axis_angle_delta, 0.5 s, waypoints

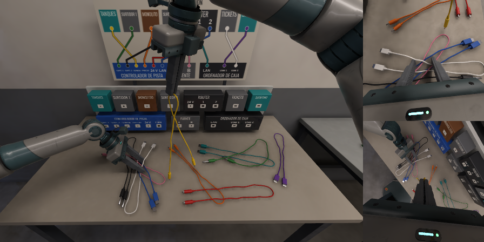R 553 29 402, 17 19 -97, 73 -68 0, 2. L 581 182 21, 5 -53 -84, -98 -18 6, 49. Base. Head 0 36. Camera 140 0 589, 81 0 -59, 0 -100 0

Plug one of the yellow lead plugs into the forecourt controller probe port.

right position: 0.1 -0.1 10.1; rotation: -0.27 -0.91 -0.32 0.1; gripper: 0.0
left position: 0.0 0.0 -0.4; rotation: 0.54 0.84 0.09 0.3; gripper: 5.0
base: 0.0 0.0 0.0
